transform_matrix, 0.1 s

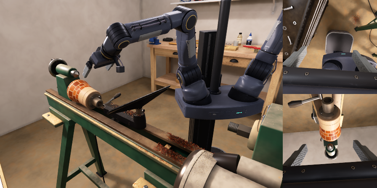R 251 -669 1156, -51 -51 -69, 71 -71 0, 110. L 376 191 1204, 0 0 -100, 0 -100 0, 110. Camera 1021 -511 1384, -91 3 -42, 6 100 -4
right matrix: 0.483 0.708 -0.515 0.251 0.487 -0.706 -0.514 -0.669 -0.728 -0.003 -0.686 1.156; gripper: 0.110
left matrix: 1.000 0.001 -0.002 0.376 0.001 -1.000 0.001 0.191 -0.002 -0.001 -1.000 1.204; gripper: 0.110

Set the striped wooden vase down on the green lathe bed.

done
